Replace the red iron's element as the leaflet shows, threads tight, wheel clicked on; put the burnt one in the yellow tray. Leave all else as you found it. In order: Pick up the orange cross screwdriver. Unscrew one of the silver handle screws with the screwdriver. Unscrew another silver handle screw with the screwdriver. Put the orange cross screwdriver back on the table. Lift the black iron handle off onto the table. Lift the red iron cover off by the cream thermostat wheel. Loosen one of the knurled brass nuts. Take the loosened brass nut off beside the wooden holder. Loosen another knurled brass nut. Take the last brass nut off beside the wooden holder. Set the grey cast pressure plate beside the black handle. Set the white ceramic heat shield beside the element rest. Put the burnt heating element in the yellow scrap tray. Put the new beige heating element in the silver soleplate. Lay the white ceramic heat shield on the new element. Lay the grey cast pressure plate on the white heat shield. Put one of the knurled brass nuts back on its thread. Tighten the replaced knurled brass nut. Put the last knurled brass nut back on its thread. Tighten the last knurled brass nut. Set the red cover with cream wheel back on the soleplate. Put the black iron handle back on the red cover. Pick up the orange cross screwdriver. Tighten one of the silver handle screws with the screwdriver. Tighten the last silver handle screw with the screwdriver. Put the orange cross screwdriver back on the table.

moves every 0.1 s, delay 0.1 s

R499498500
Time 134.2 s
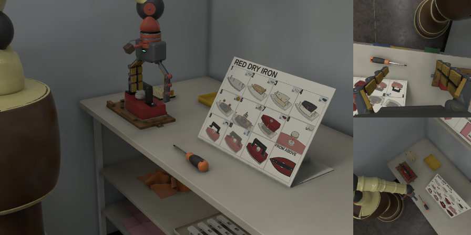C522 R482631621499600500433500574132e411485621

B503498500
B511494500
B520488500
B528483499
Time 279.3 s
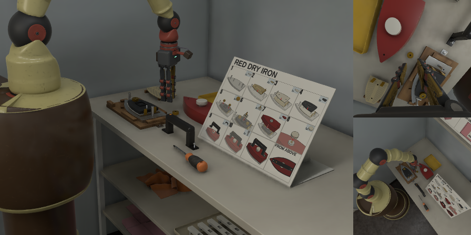C522 R495656699501600500446500416032e444501664

R487492501501553500500
R486493502500554500500
R487494502500554501500
R487495502500553501500
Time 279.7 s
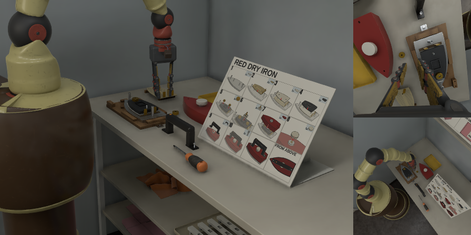C522 R488653700501600500400501492032e439498663

R487496502501553500500
R487495502501554500500
R486495501501554501500
R486495501500553501500
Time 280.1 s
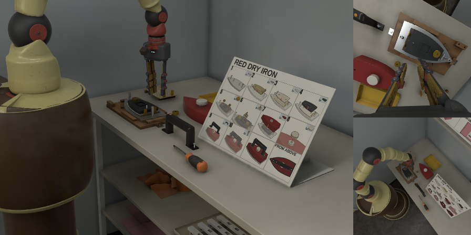C522 R483652701501600500419501559032e436496663

R487496501500553500500
R487496501501554500500
R487497501501554501500
R487498502501554501500
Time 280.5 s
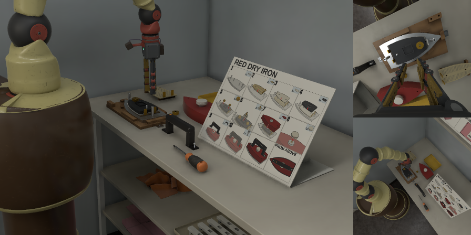C522 R478651702501600500487500599032e432494663

R487499502500554500500
R487499501500554500500
R487498501501554500500
R487498501501554500500
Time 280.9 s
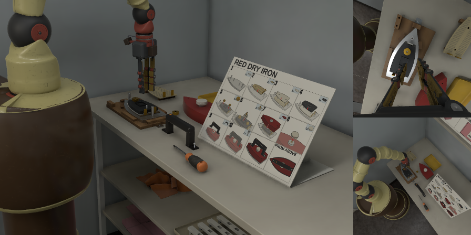C522 R472651703501600499563500578032e429494664

R487498502501554500500
R487498502501553501500
R487498501501552501500
R488499501501548500500
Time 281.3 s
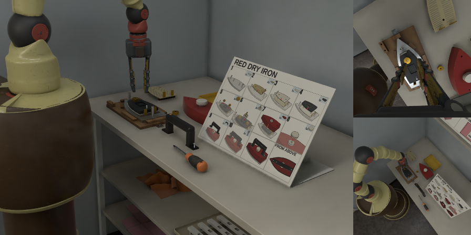C522 R466650705500600500600500508032e426493664

R492499500500535500500
R495498499500522500500
R498498499500510500500
hold
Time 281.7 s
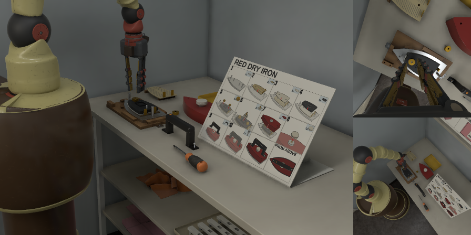C522 R463650705501600499589499454032e424492664

hold
R500509499501500501500
R500519500
R501521499
